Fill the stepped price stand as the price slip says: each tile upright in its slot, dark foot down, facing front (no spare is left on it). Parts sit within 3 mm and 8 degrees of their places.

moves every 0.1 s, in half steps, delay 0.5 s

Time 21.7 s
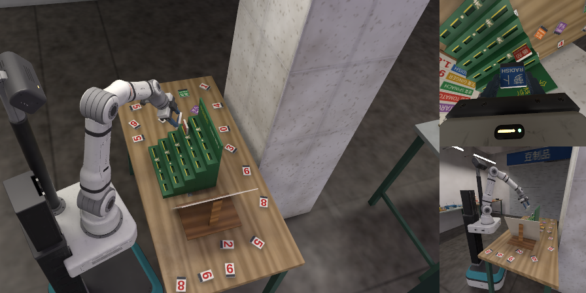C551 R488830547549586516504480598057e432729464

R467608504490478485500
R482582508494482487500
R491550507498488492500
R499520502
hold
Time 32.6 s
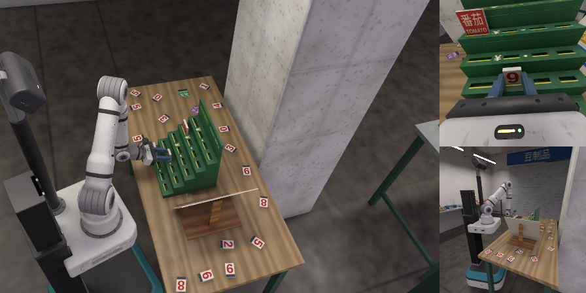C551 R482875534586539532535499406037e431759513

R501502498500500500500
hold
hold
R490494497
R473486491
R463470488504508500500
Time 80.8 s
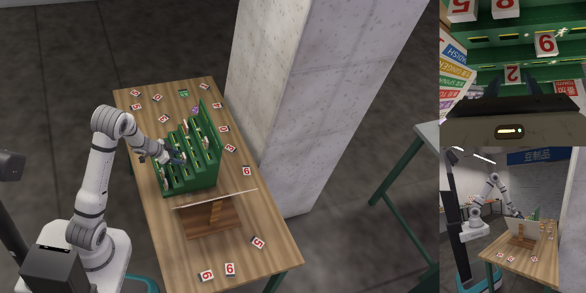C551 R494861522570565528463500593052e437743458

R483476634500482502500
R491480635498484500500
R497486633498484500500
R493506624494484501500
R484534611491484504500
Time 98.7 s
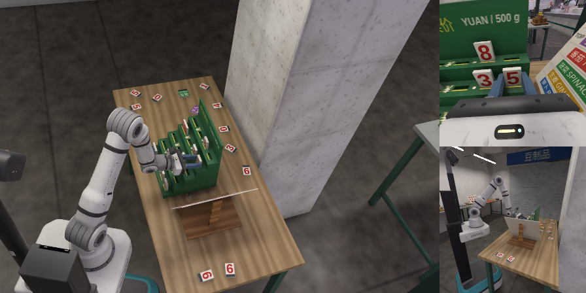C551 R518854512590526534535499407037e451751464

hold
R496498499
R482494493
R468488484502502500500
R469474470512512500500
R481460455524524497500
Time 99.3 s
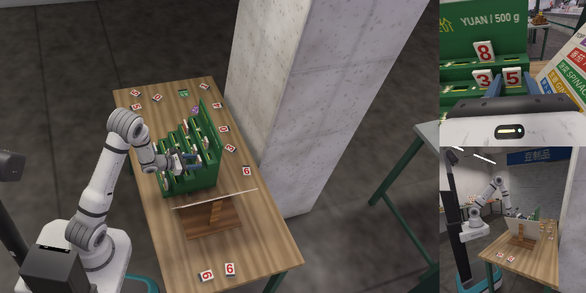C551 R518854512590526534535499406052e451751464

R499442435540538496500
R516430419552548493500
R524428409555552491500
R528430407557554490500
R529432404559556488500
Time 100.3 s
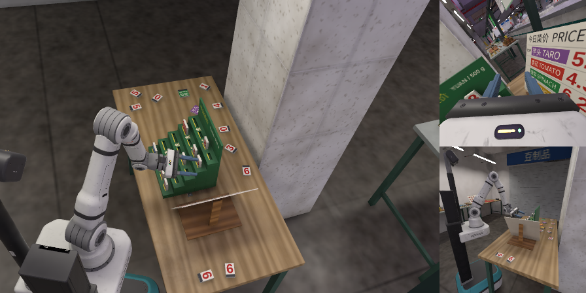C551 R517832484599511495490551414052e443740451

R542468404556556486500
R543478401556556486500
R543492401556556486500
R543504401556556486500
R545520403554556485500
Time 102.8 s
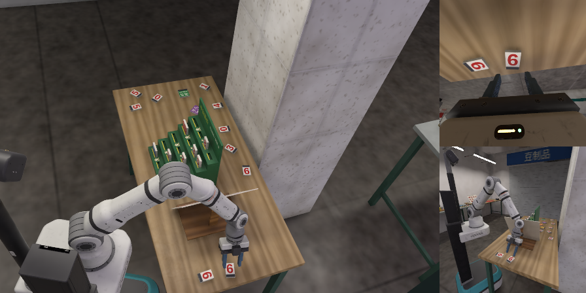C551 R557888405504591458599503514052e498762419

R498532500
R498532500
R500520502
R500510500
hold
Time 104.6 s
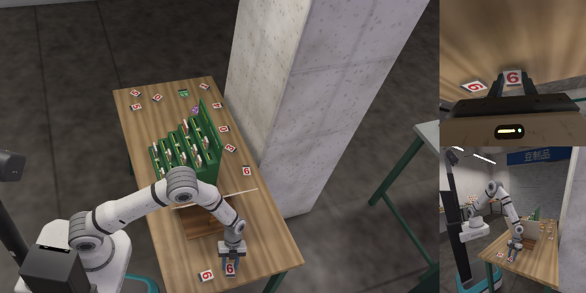C551 R557897406504592460600500510038e501767419

R503414483493472507500
R501394475487456515500
R498382472482444520500
R493380477478438523500
R487382484475436526500
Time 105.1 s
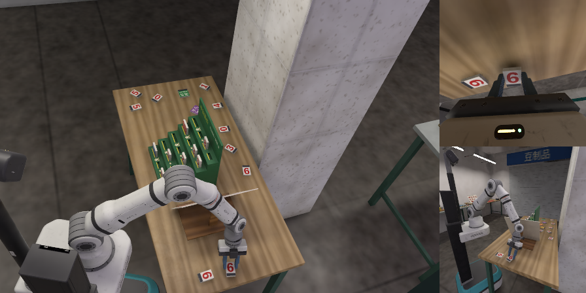C551 R557890406505591460599501513037e498762419

R482386500471436526500
R476390513467436527500
R472396530464436526500
R467402548462438524500
R464412564462440522500
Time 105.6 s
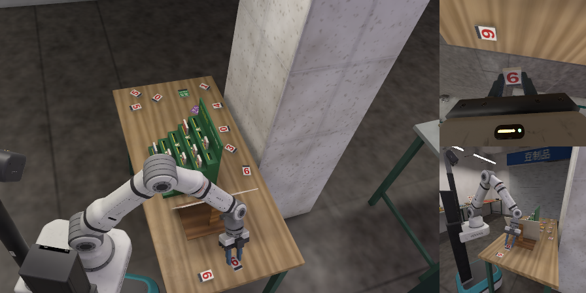C551 R556859400512585449578524558037e481746416

R461422579459442521500
R459432588457442519500
R458442596457444517500
R458454603458444515500
R457466607456444513500
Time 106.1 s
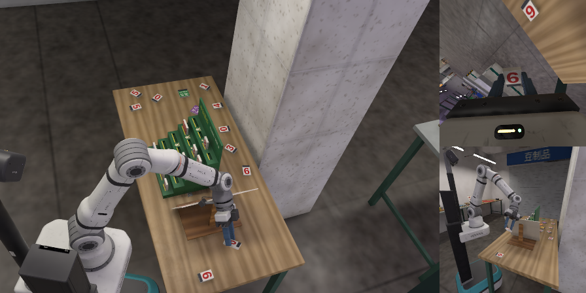C551 R549833408527572436531557576037e464736419

R453478612456446513500
R454488614456446513500
R452496616453446512500
R450504616453446510500
R450514616453448510500
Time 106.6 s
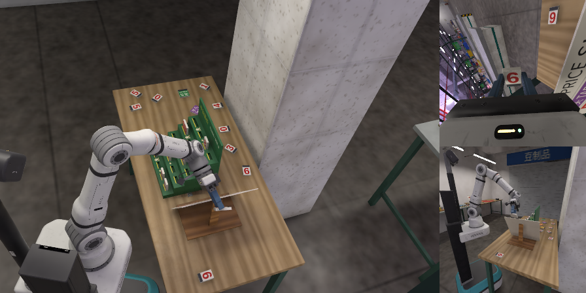C551 R536816437557548434480587546037e446731427

R448522615453448510500
R446526615453448510500
R446532617453448510500
R446538617453446510500
R448544615453446508500
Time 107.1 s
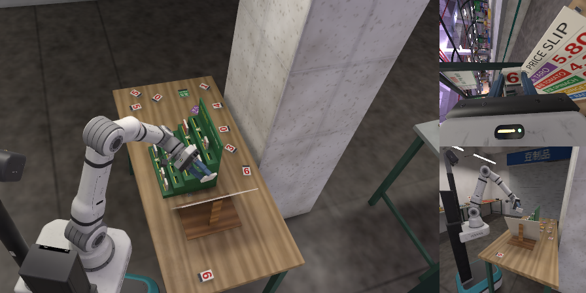C551 R522816469583529452461591489037e440733438

R448550613453446508500
R451556612453448510500
R457564609451448508500
R462574604447448509500
R470586594445448509500
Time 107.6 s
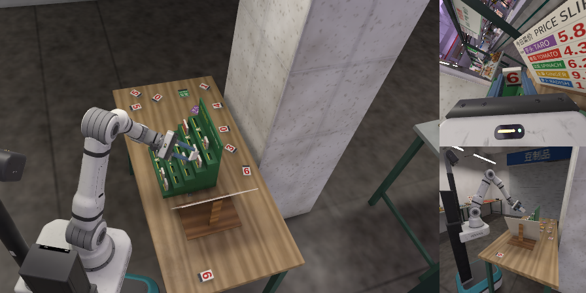C551 R507824500597522485474570434037e434738452

R482594581444450507500
R492590563450458506500
R500576541462468506500
R504550522476480505500
R505524505
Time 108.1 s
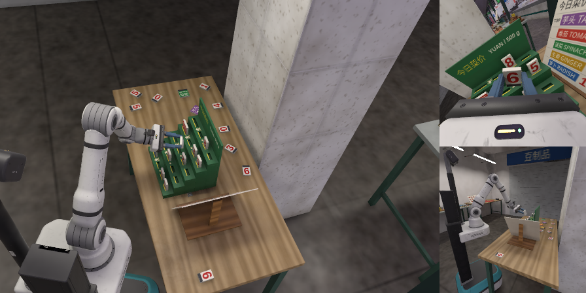C551 R495842528593530520511528405037e431747465

hold
R500502498500500500500
hold
R502504500
R502512500498502498500
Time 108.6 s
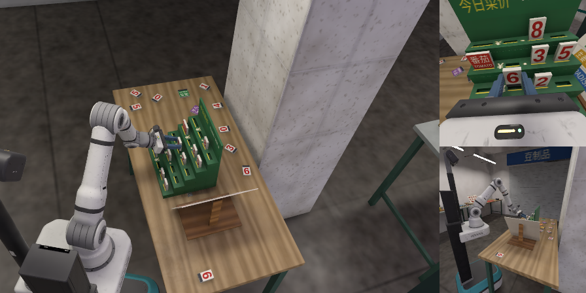C551 R494858539586540532535500406037e434754473

R502516500
R502514500
R502512500
R500514500
R500518500
R502524498
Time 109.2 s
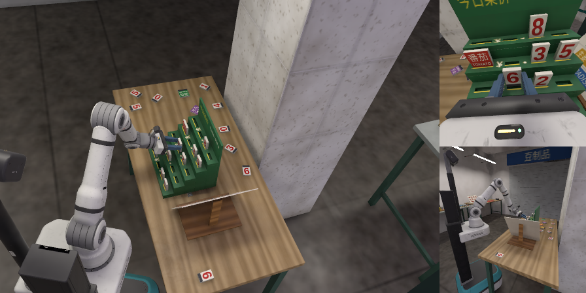C551 R494860538586540531534499406037e435756475

R502512498
R500504498
hold
hold
R500504498500500500515
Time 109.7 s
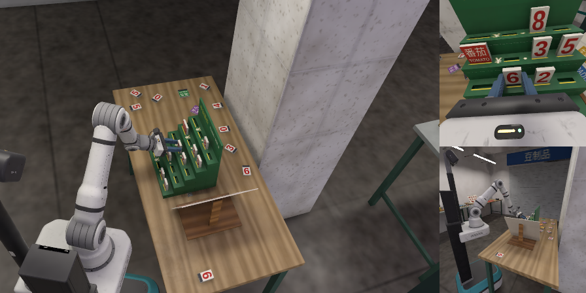C551 R494864538586540531534499406037e435758477

hold
hold
R502502500
hold
R500498500
R489494496
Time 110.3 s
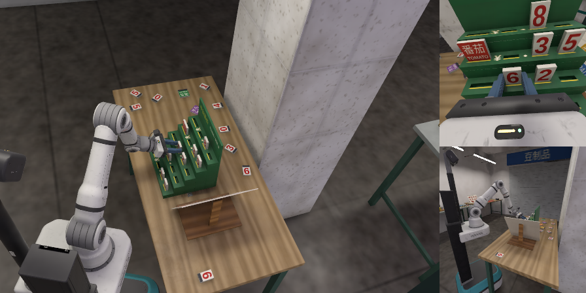C551 R494865538587539531534500406037e435759478

R471486490
R459478470500504502500
R456474444500508508500
R464482412499516515500
R477496378498524519500
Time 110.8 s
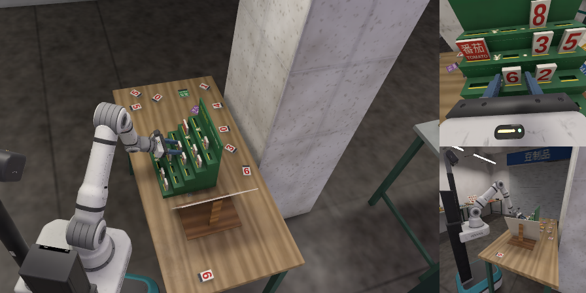C551 R494865538586540531534499406052e435758477

R488508374498526521500
R493512397497522517500
R495510434498516511500
R498504472
hold
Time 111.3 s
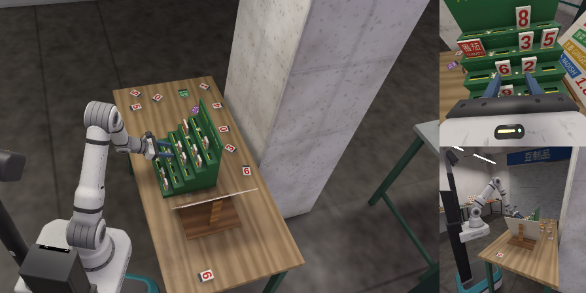C551 R484860523586546524526501403052e429748467

hold
hold
B497500504
B490500516
B480499536
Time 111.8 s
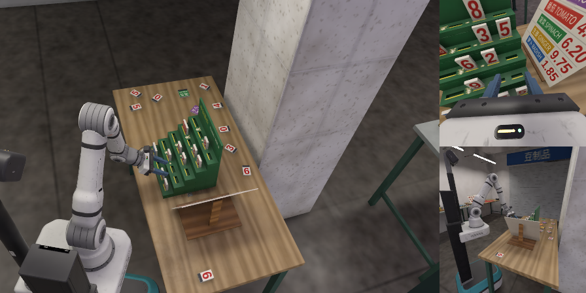C551 R483862504583555512512502401052e429743461

R497498496 B471499555
B464500569
R498500500 B461500583
R498500500500498500500 B461500592
B465500593
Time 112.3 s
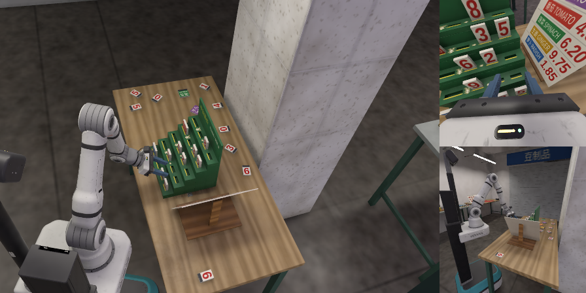C551 R481862502582555513514502401052e427744457

B471500588
B480500575
B491500556
B500499537
R502502502 B505498522
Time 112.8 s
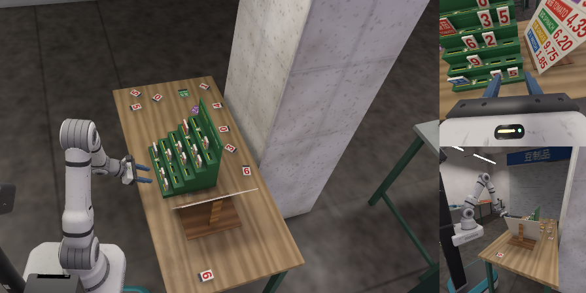C551 R461862491579555527531502405052e415744437

B508498515
R502500498500502500500 B511499512
B515499511
B519499510
B523499511
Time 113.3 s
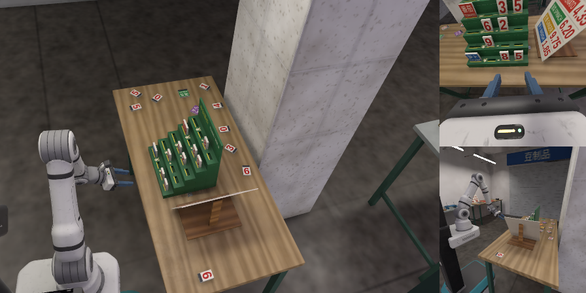C551 R443862489574555538544502410052e406744432

B527499513
B531500515
B534500517
B537500517
B540501518
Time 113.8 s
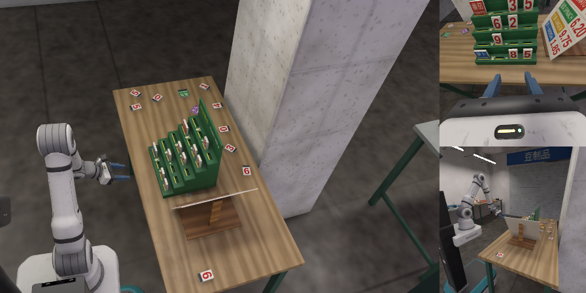C551 R439862496574555539546502411052e403744438

B543501519
B545502520
R500500502 B548502521
B550503520
B551503520
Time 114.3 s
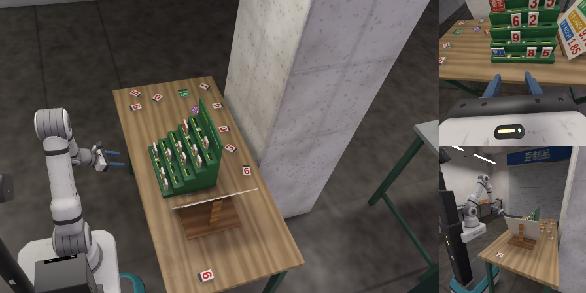C551 R429862516572555542549502413052e395744458

B551503519
R502500499 B553504517
B554504514
R500500500 B554504512
B553504511
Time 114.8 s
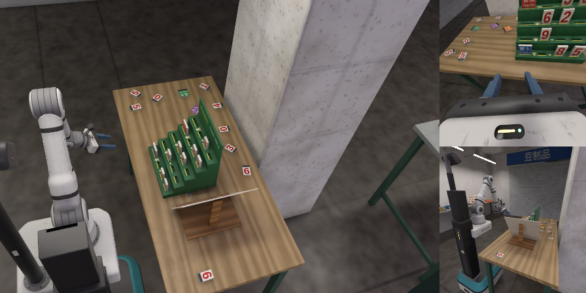C551 R415862539570555546554502416052e385744477

B553504510
B554504511
B553504512
B551505512
B550505511
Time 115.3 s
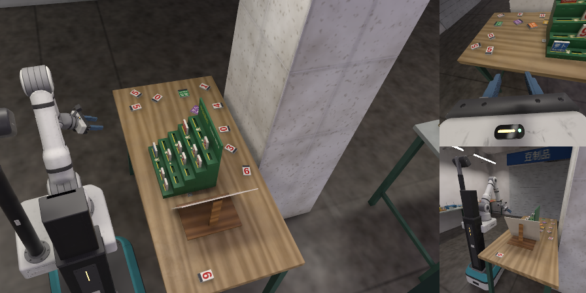C551 R393862569565555552561502421052e367744507

B548505508
B547505507
B544506505
B542506504
B540506502
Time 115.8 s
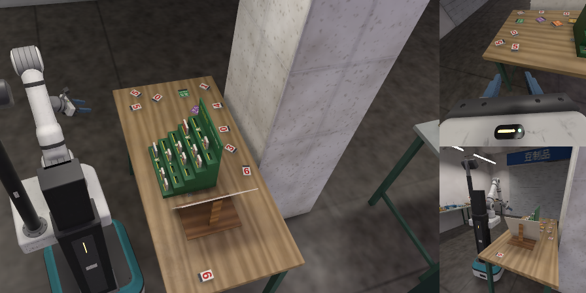C551 R372862594562555556566502425052e351744531

B537506500
B534506499
B531506497
B527507495
B523507493
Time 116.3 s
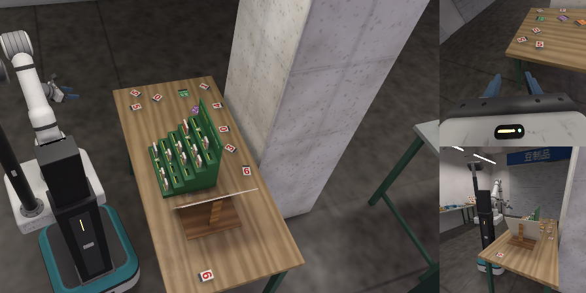C551 R355862613559555559570502429052e339744547

B520507492
B517507492
B512507493
B508507494
hold
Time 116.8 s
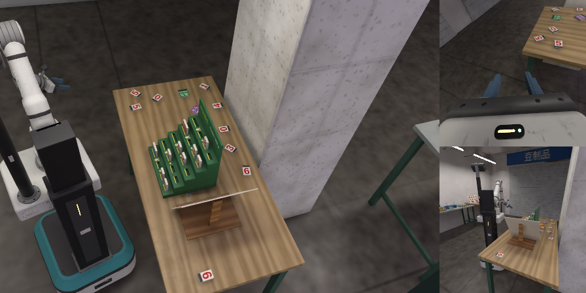C551 R340862628556555562573502432052e326744562

B505507490
B509506482
B514506469
R501502503 B520506454
B526504437
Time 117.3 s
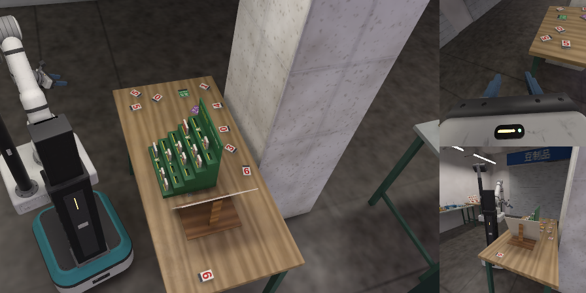C551 R336862633556555562573502432052e323744566

R502500501 B531503418
R504500502 B535501401
B539499389
R502500501 B544496381
B546494377
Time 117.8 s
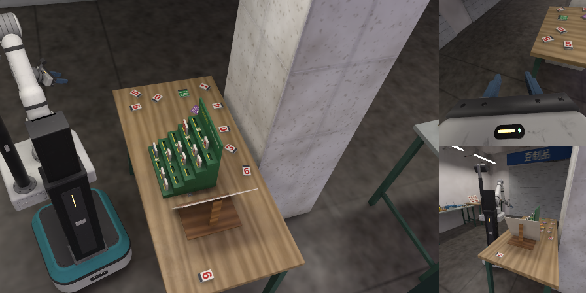C551 R337862639557555561572502430052e322744572

B545493374
R501498496 B546489376
B547484388
B543486397
B542483410
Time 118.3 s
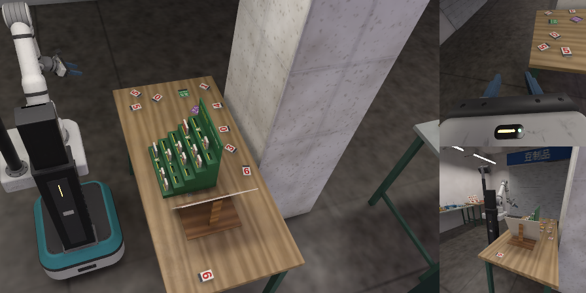C551 R358862660570555546554502416052e329744601

R498498498 B541477435
B536477440
R495496495 B532476447
R498498501 B531471467
R504504505 B525472472
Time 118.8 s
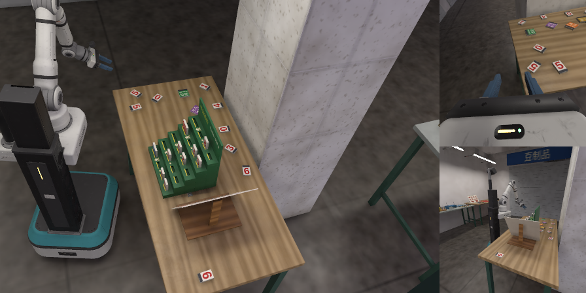C551 R399862670582555516518502402052e350743628

R496498499500500500500 B518471479
B511469494
hold
hold
R497498499
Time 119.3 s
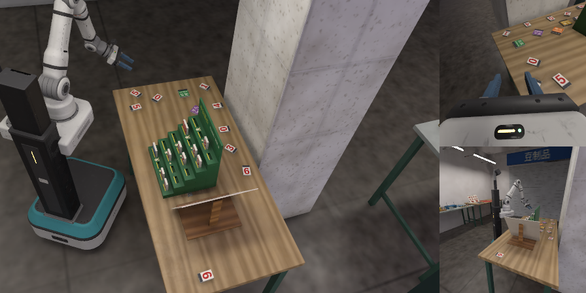C551 R424863675583555499497502400052e365744642

hold
hold
hold
hold
hold
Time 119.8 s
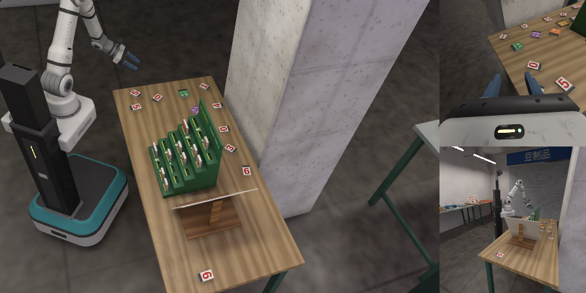C551 R427862676583555496494502400052e367744644

R510506492503514501500 B500500500
R520514481505532502500
R533524470509552501500
R540532465512566502500
R542534459512574504500
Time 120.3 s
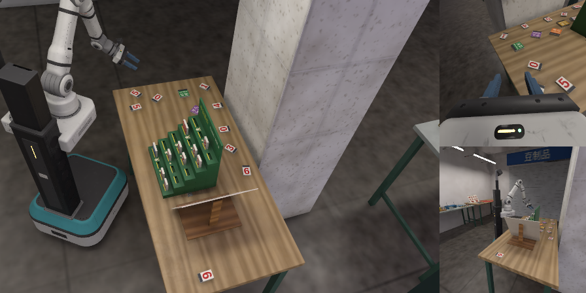C551 R427862676583555496494502400052e366744644

R541534458512578504500
R538536461512578504500
R537538464511578506500
R535538464512576508500
R534538467514576507500
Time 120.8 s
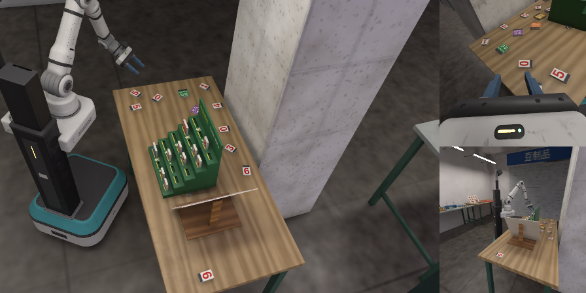C551 R434868669574558466453509412052e376752651

R534536471514576507500
R535536473514576509500
R535536475513576510500
R534534478513572510500
R526526485512556508500
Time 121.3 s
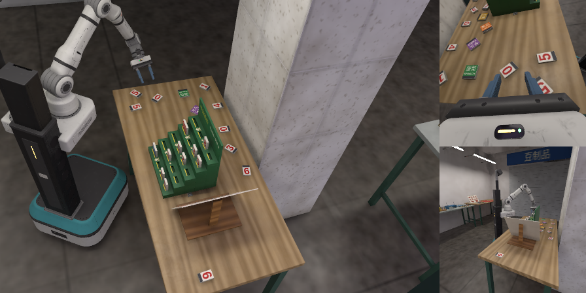C551 R445879659532567433406512468052e396765653

R518518491509540505500
R509508496503522503500
hold
hold
hold
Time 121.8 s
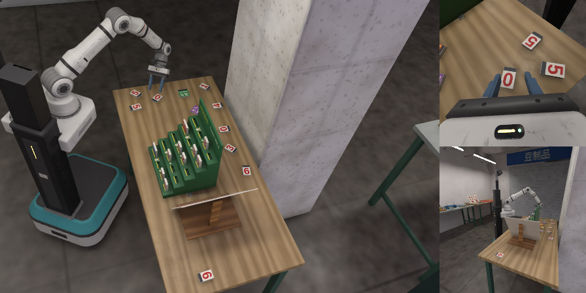C551 R453887652482575436405504532052e414776647

R501516497
R503532497
R504532499
R503522501
R500510500
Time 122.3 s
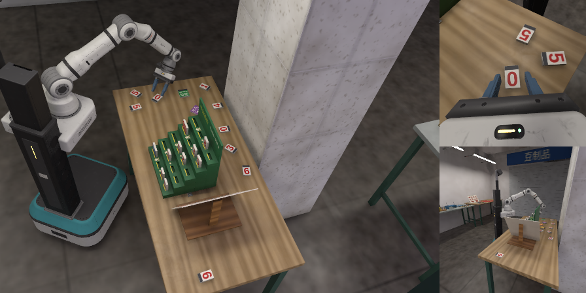C551 R456890651468576444413500549052e420781643

hold
hold
R500500500500500500460
R500500500500500500460
R500500500500500500460
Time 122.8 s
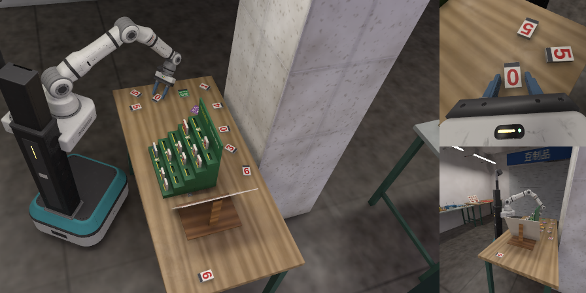C551 R456896651468576444413500549052e422785644

R500498500500500500460
R500498500500500500462
hold
R500496500
R499480498
R502460495
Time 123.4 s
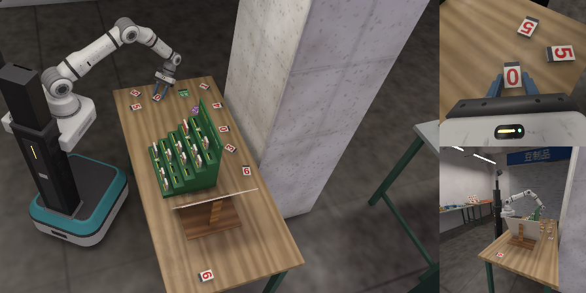C551 R456896651469576444413500549038e422785644

R513444473506504498500
R525434449512506493500
R533430420517508489500
R537430403520512485500
R537434394522512485500
